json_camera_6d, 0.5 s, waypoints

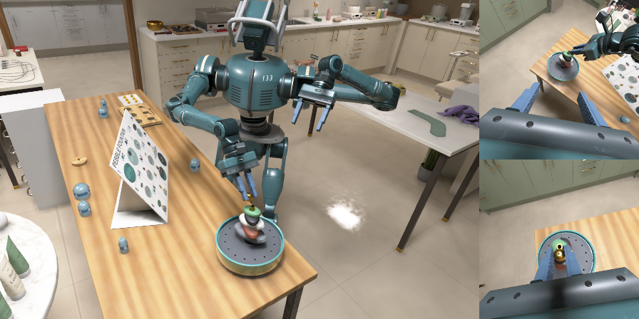R 29 105 933, 33 94 -6, -84 26 -47, 21. L 215 -115 1009, -39 92 -8, -84 -32 43, 74. Base. Camera 820, 5 -84 -55
{"right": {"position": [0.029, 0.105, 0.933], "rotation": [0.431, -0.210, -0.878, -0.840, 0.262, -0.475], "gripper": 0.021}, "left": {"position": [0.215, -0.115, 1.009], "rotation": [-0.367, -0.233, -0.901, -0.845, -0.322, 0.427], "gripper": 0.074}, "base": [0.000, 0.000, 0.000]}

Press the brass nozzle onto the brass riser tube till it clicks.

{"right": {"position": [0.039, 0.125, 0.924], "rotation": [0.430, -0.211, -0.878, -0.840, 0.261, -0.475], "gripper": 0.000}, "left": {"position": [0.215, -0.115, 1.009], "rotation": [-0.367, -0.233, -0.901, -0.845, -0.323, 0.427], "gripper": 0.074}, "base": [0.000, 0.000, 0.000]}
